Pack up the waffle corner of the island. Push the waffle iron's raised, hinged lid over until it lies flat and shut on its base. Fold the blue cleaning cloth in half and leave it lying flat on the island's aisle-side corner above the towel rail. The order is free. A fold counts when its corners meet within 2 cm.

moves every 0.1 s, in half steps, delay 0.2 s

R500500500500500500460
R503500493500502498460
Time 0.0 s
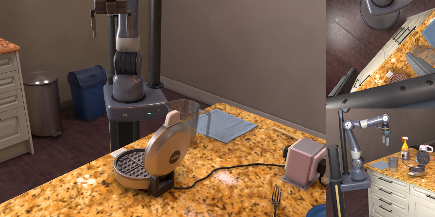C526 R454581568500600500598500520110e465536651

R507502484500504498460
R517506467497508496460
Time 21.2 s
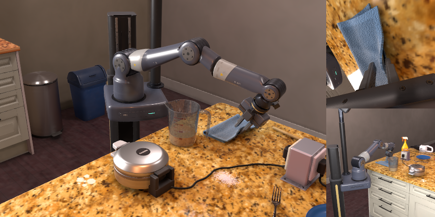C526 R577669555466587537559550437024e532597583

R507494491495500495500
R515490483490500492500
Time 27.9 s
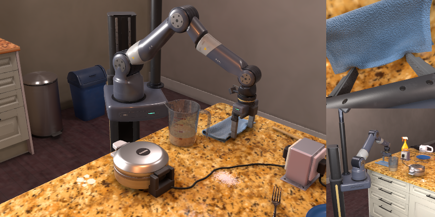C526 R580671552500600500571500571110e521568595

R517486481
R520476476
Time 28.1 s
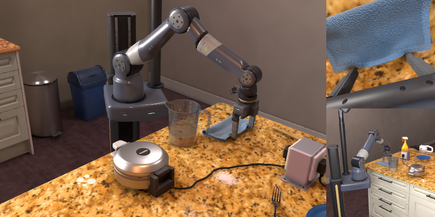C526 R581670551500600500571500571110e521569594

R522456476
R522436476
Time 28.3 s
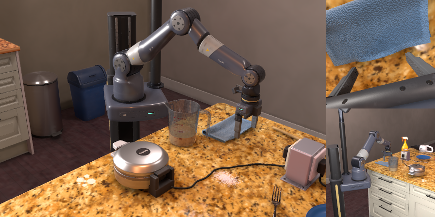C526 R583669549500600500571500571110e522570593

R520422476
R520420476
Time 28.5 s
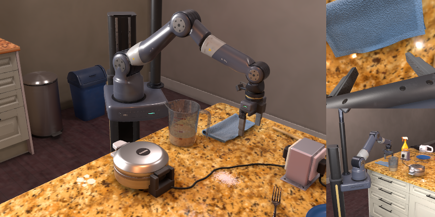C526 R586663546500600501571500571110e523572592

R521424478
R517436481
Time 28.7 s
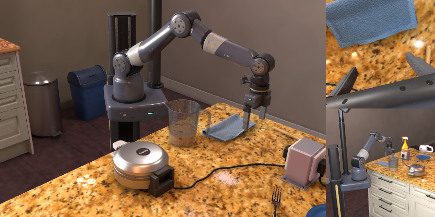C526 R588654543500600500571500571110e523573592

R510456486
R505472493
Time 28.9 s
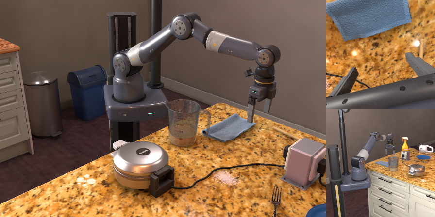C526 R591647540500600500571500571110e523574591

R502486498
hold
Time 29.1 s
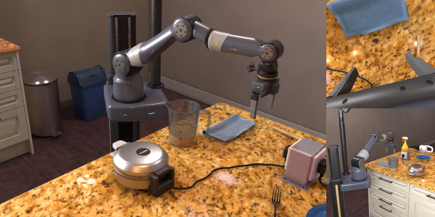C526 R592643539500600501571500571110e524576590

hold
hold
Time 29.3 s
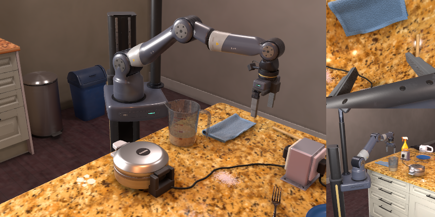C526 R592642539500600501571500571110e525577589

hold
hold
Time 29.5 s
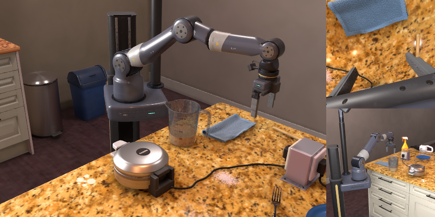C526 R592642539500600501571500571110e525577589

hold
hold
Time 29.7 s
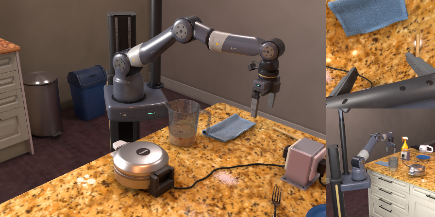C526 R592642539500600500571500571110e525577589

hold
hold
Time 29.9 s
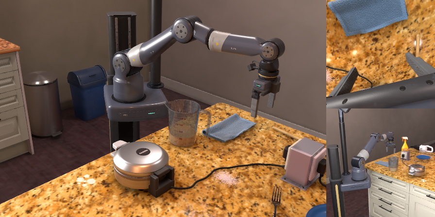C526 R592642539500600500571500571110e525577589

hold
hold
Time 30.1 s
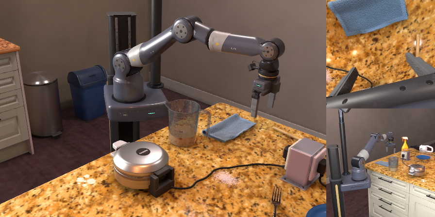C526 R592642539500600500571500571110e525577589

done
